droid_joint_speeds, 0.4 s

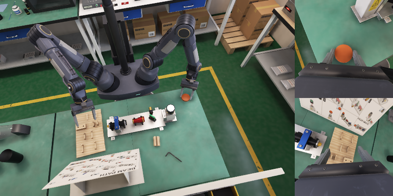R joints -60 -12 -49 133 -64 41 21, 392 -260 175, 54 -10 -84, 37 -87 34, 90. L joints 29 17 -41 130 63 43 -154, 279 389 18, 49 -29 -82, -50 -86 0, 58. Torso joints 498. Base. Camera 820 74 1049, -50 4 -87, 18 98 -6

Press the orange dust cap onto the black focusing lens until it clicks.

[0.00, 0.00, 0.00, 0.00, 0.00, 0.00, 0.00, 0.18, -0.06, -0.08, -0.02, 0.00, -0.10, -0.01, 0.13, 0.56, 0.000, 0.000, 0.000, 0.000]
